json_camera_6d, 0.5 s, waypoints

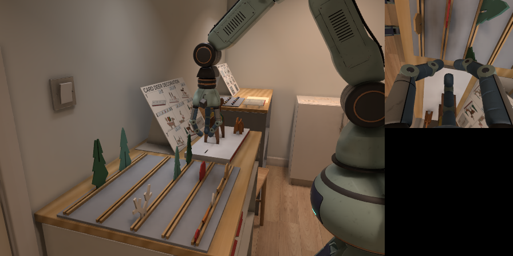R 46 13 923, -1 96 29, -77 -19 60, 21, tips 0 -19 147, 16 9 147, -16 9 146. Base. Camera 422, 0 -96 -29
{"arm": {"position": [0.046, 0.013, 0.923], "rotation": [-0.633, 0.219, -0.742, -0.774, -0.188, 0.605], "gripper": 0.021, "thumb": [0.000, -0.019, 0.147], "index": [0.016, 0.009, 0.147], "middle": [-0.016, 0.009, 0.146]}, "base": [0.000, 0.000, 0.000]}

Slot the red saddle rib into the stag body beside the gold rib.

{"arm": {"position": [0.029, 0.074, 0.859], "rotation": [-0.324, 0.264, -0.908, -0.946, -0.099, 0.308], "gripper": 0.021, "thumb": [0.000, -0.019, 0.147], "index": [0.016, 0.009, 0.147], "middle": [-0.016, 0.009, 0.146]}, "base": [0.000, 0.000, 0.000]}
